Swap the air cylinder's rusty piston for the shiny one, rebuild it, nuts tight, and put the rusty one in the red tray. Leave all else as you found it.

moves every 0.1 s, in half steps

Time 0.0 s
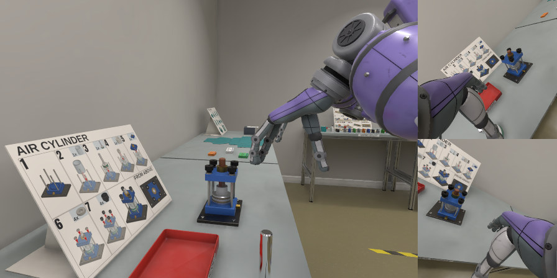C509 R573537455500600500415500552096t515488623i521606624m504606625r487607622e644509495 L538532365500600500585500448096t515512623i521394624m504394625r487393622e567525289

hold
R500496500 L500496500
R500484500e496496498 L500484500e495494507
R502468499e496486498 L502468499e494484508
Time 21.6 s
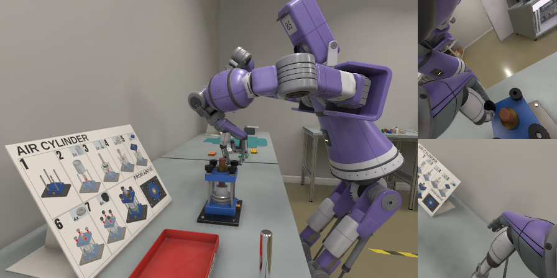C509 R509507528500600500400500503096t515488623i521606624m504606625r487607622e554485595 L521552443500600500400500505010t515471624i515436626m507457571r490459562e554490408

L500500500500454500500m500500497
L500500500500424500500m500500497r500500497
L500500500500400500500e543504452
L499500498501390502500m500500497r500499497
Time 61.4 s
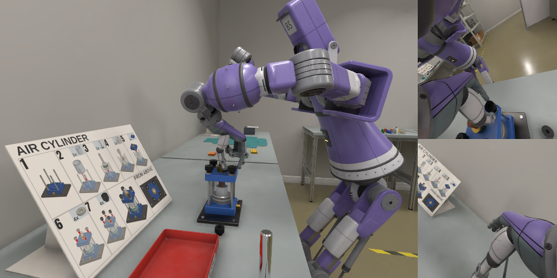C509 R509507528500600500400500503096t515488623i521606624m504606625r487607622e554485595 L517551426500600502405500470016t514475624i515431625m506456574r490460566e559488403

L499502498497538500500
L500502500497514500500
hold
hold
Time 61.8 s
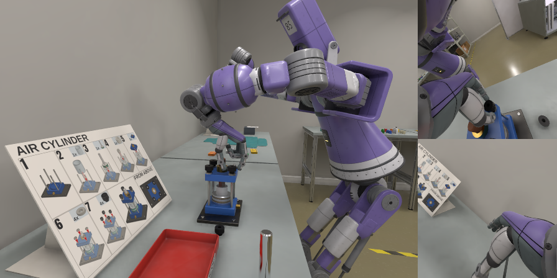C509 R509507527500600500400500503096t515488623i521606624m504606625r487607622e554485595 L517552426500600500400500493016t514475624i515431625m506456574r490460566e557488404

Lt501500500
Lt501496500i500506500
Li500509500
Li500504500
Lt500497501i500499500
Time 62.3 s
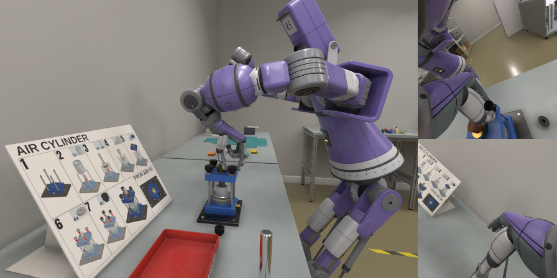C509 R509507528500600500400500503096t515488623i521606624m504606625r487607622e554485595 L517551426500600500400500493012t515472624i515435626m506456574r490460566e557488404

Lt500498500i501505499
Lt500494498i501510497m500500498r500500498
Lm500500497r500500497
Lm500500497r500500497
L500500500500482500500t500493498i501510497m500500497r500500497
L500500500500460500500t501492498i502511497m500500497r500500497e509502489
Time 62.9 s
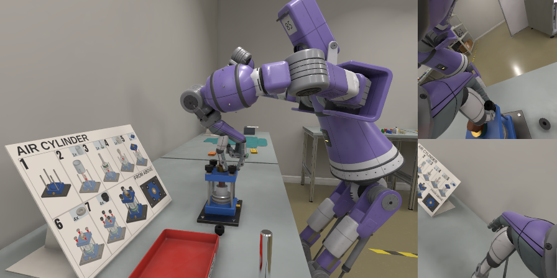C509 R509507528500600500400500503096t515488623i521606624m504606625r487607622e554485595 L517552426500600500401500483010t515471624i515436625m507456570r490459562e558489404

L499498498500430500500t501491498m500500497r500500497
L499498498501404502500t501493498i501509498m500500497r500500497e538502461
L500500500501392502500t502492498i501510497m500500497r500499497
L500500500500388500500t502492498i501512497m500500497
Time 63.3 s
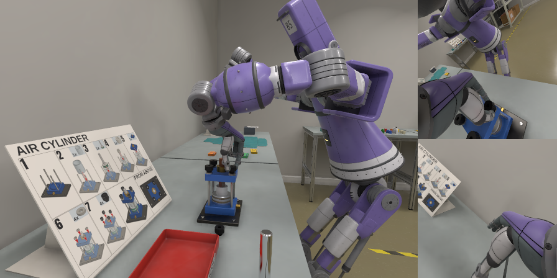C509 R509507528500600500400500503096t515488623i521606624m504606625r487607622e554484595 L517552426500600500428500430009t514470624i515436625m507456567r490459558e566489396

L499500498500386500500t502491498m500500497r500499498e583504440
L499498498501388502500m500500497r500499498
L500500500501386502500i502511497m500499498
L500500497501388502500
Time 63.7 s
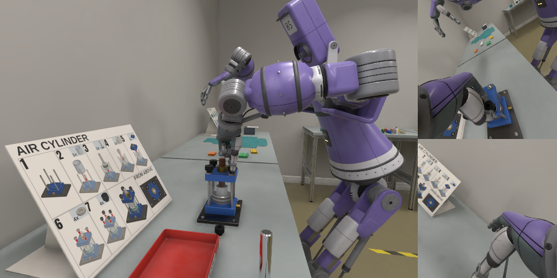C509 R509507528500600500400500503096t515488623i521606624m504606625r487607622e554485595 L517552426501600499516499401010t515470624i515437625m507455563r490458556e584491385

L502500499501398502500
L500500500501406502500
L500500500501412502500
L500500500501416502500
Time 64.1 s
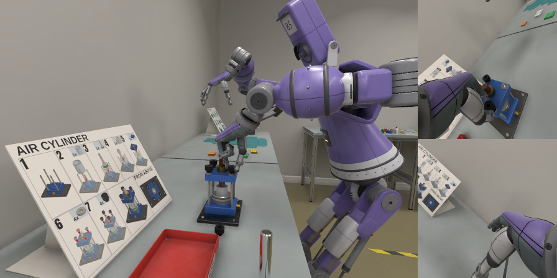C509 R509507528500600500400500503096t515488623i521606624m504606625r487607622e554485595 L517551426501600500576499436010t515470624i516437625m507455563r490458556e600495379

L500500500501418502500
L501500502500416500500
L501500502500416500500t504491497i501510497r500499500
L500500500498414501500
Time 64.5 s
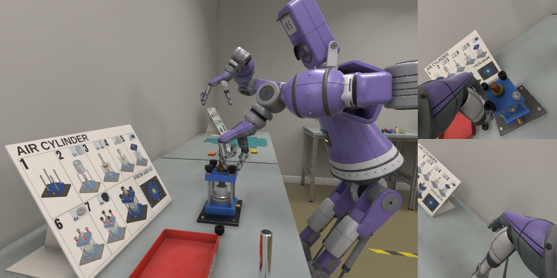C509 R509507527500600500400500503096t515488623i521606624m504606625r487607622e554485595 L517551426500600500600500494010t515470624i516437625m507455563r490457556e603496379

L500500500500404500500e445480511
L501500502500398500500
L500500503499392498500e398468536
L498500501499388498500
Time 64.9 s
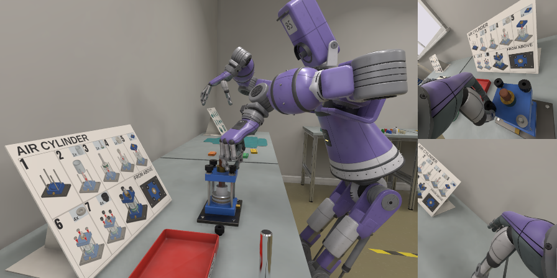C509 R509507527500600500400500503096t515488623i521606624m504606625r487607622e554484595 L517551426500600501576499565010t516471623i515437625m507455563r490457556e588492383

L500500500499386498500e391466558
L500500500497388497500
L498498501497388497500e415484561
L500500503497392497500e431484558
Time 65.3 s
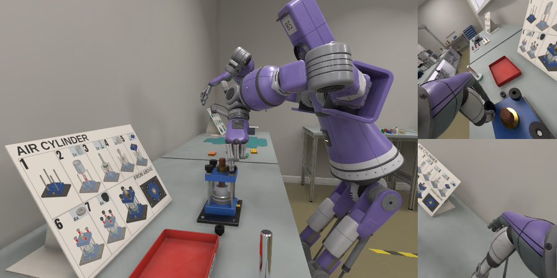C509 R509507528500600500400500503096t515488623i521606624m504606625r487607622e554485595 L517551426499600501502499600010t516471623i515437625m507455563r490457556e567487395

L500498503499412498500e452478545
L500498503499434498500e468480533
L501498502500464497500
hold
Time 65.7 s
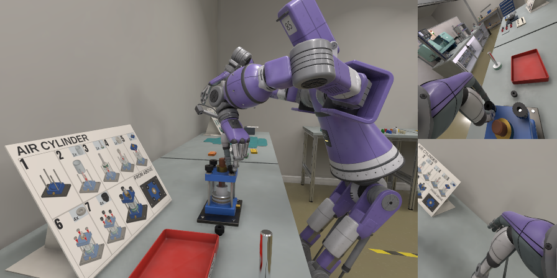C509 R509507527500600500400500503096t515488623i521606624m504606625r487607622e554485595 L517551426500600500462500592010t516471623i515437625m507455563r490457556e560484402

Lt502492499i501508498
Lt501496500i500504499
L498500501t501498500i500503500m500500501r500500501
Lt500499500i500501500
L500500500500504500500t500500499i500501499m500500499r500500499
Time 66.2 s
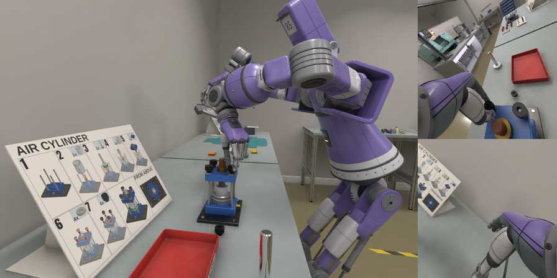C509 R509507527500600500400500503096t515488623i521606624m504606625r487607622e554485595 L517551426500600500462500593011t516471624i515436626m507455563r490457556e560484402

L500498500500522500500t500501499i500500499m500500499r500500499
L500496500500542500500t500502500i500499500
L500494500500570500500t500503500i500499500
L500492500500596500500t500502500e549492459
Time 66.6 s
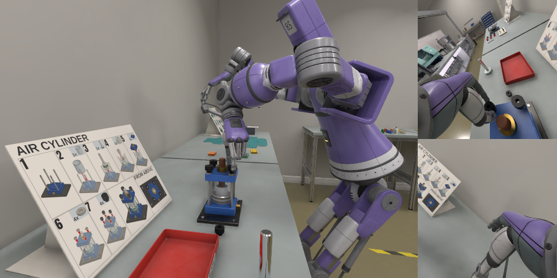C509 R509507528500600500400500503096t515488623i521606624m504606625r487607622e554485595 L517551426500600500494500600014t516473624i515434625m507455562r490457555e564483399

L502494499500606500500t501500500e566494450
L503498500500610500500t500500501i500498500m500501505r500502504
L501502502503610500500t499501501i500497500m500502507r500503506
L500502500503610500500r500502508
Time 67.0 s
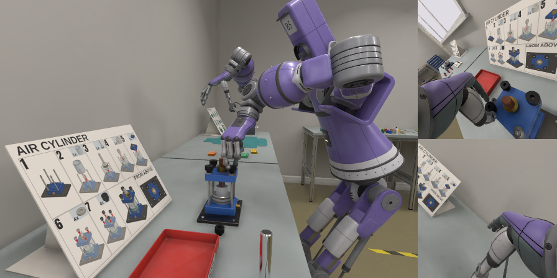C509 R509507528500600500400500503096t515488623i521606624m504606625r487607622e554485595 L517550426501600500569499572015t516474624i515432625m507457567r490459559e581486387

L502500499501608502500t499501500m500502504
L502498499501606502500m500501503r500500504
L500500500501598502500
L499500498501590502500m500500502
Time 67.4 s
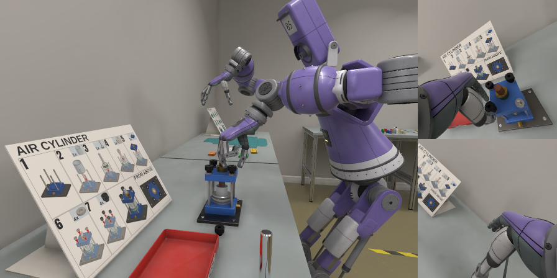C509 R510507527500600500400500503096t515488623i521606624m504606625r487607622e554485595 L517550426501600499600499501016t515475624i515431625m507458571r490460565e600495379

L497500497503586500500m499499502
L497500497503582500500
L499500498503582500500
L499500498502584499500m500499501
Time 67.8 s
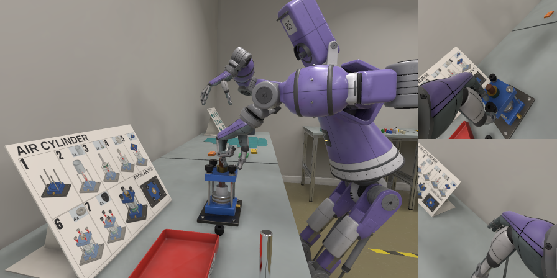C509 R509507527500600500400500503096t515488623i521606624m504606625r487607622e554485595 L517550426500600499585500448016t515475624i515431625m506458573r490460566e602496379

L499500498500590500500
L500500500500592500500m500499501
L500500500500600500500
L500500500500610500500
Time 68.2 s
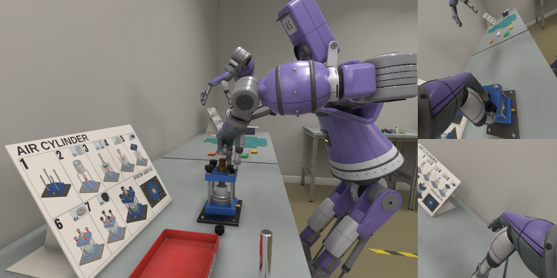C509 R509507527500600500400500503096t515488623i521606624m504606625r487607622e554485595 L517550426500600500523500403017t515475624i515430625m506457574r490460566e589493382

L498500501500612500500e402482546
L498500501499610498500
L500500500499614498500
L500504500499612498500e422490560
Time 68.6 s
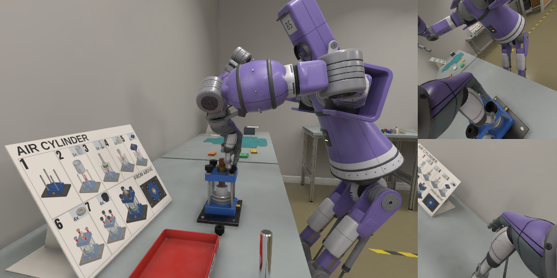C509 R509507528500600500400500503096t515488623i521606624m504606625r487607622e554484595 L517550426499600501443500418017t515475624i515430625m506457574r490460566e570490393

L500506500497612500500e432480559
L499506498497606500500
L499506498497586500500
L500506497496560498500
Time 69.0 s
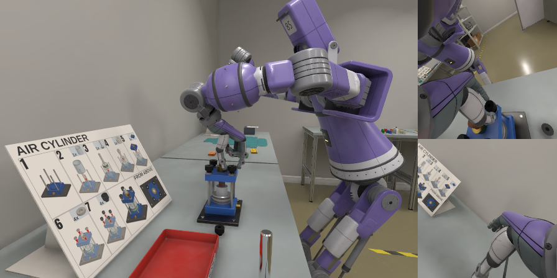C509 R509507528500600500400500503096t515488623i521606624m504606625r487607622e554485595 L517551426500600502402500480017t515475624i515430625m506457574r490460566e559488403

L500502497497530500500
hold
hold
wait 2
Lt500495500i500505500
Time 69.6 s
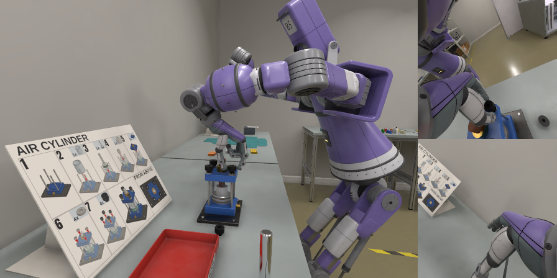C509 R509507527500600500400500503096t515488623i521606624m504606625r487607622e554485595 L517551426500600501400500493017t515475624i515430625m506457574r490460566e558488404

hold
Li500505500
Lt500501500i500501500
Lt500496499i500505499
Lt500491498i501509498m500500497r500500498
Lt501489497i502512496r500500497
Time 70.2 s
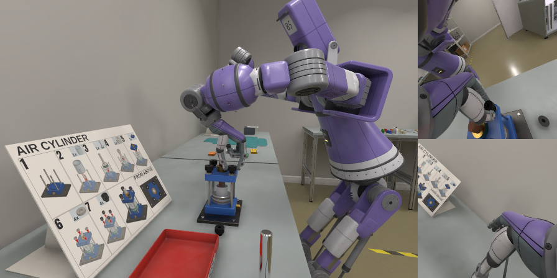C509 R509507528500600500400500503096t515488623i521606624m504606625r487607622e554485595 L517551426500600500400500493010t515471624i515435626m506457573r490460565e558488404

Lm500500497r500500497
L500500500500486500500t501489497i502512497m500500497r500500497
L500500500500464500500m500500497r500500497e511496491
L500500500500436500500t501491498i501510498m500500497r500500497
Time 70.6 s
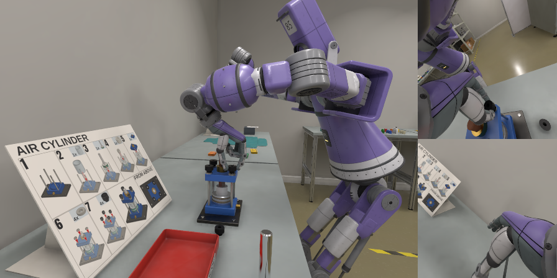C509 R509507528500600500400500503096t515488623i521606624m504606625r487607622e554484595 L517551426500600500402500480009t514470624i516435625m506456569r490460561e558488403

L500500500500410500500m500500497r500499497
L500500500500394500500m500500497r500499497e553506451
L500500500500390500500t503489498i501511497m500500497
L500500500500388500500t503489497r500499498
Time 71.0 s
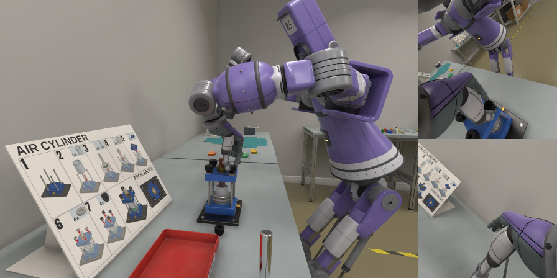C509 R509507527500600500400500503096t515488623i521606624m504606625r487607622e554485595 L517551426500600499434500425009t514470624i516436626m506456565r490459557e569490394

L502500499501388502500m500499498e587506442
L502500499501388502500t503489497r500499499
L502500499501388502500
L500500500501396502500
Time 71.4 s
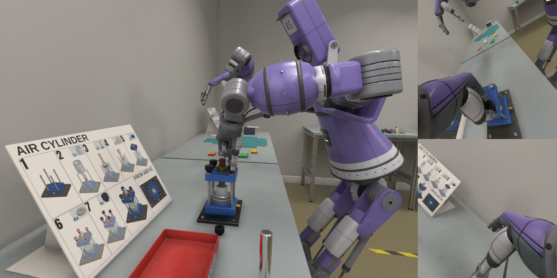C509 R509507528500600500400500503096t515488623i521606624m504606625r487607622e554484595 L517551426501600499522499403009t514470624i516436625m506455563r490457556e588492383

L500500500501404502500
L501500502501408502500
L501500502500416503500
L501500502501420502500
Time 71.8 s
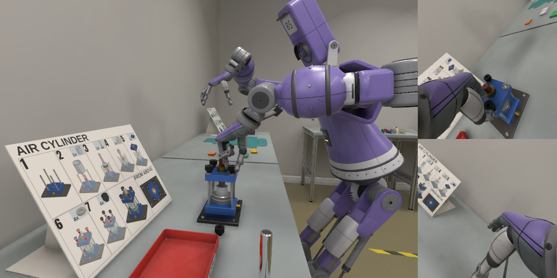C509 R509507527500600500400500503096t515488623i521606624m504606625r487607622e554484595 L517551426500600500575499433009t514470624i516436625m506455563r490457556e602496379

L501500502500416500500
L500500500500416500500t504489497
L498500501500412500500
L500500503499408498500
